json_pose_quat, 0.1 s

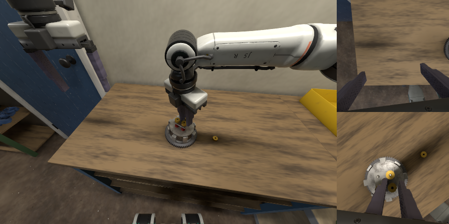R 432 -68 124, 12 -16 -98, -79 -61 0, 26. L 463 269 252, 0 0 -100, 0 -100 0, 128. Base. Head 0 46. Camera 151 0 456, 70 0 -72, 0 -100 0
{"right": {"position": [0.432, -0.068, 0.124], "rotation": [0.046, 0.892, -0.441, 0.089], "gripper": 0.026}, "left": {"position": [0.463, 0.269, 0.252], "rotation": [0.000, -1.000, 0.000, 0.000], "gripper": 0.128}, "base": [0.000, 0.000, 0.000], "head": [-0.001, 0.799]}

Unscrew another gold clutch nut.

{"right": {"position": [0.428, -0.070, 0.124], "rotation": [0.067, 0.750, -0.653, 0.074]}, "head": [-0.001, 0.796]}
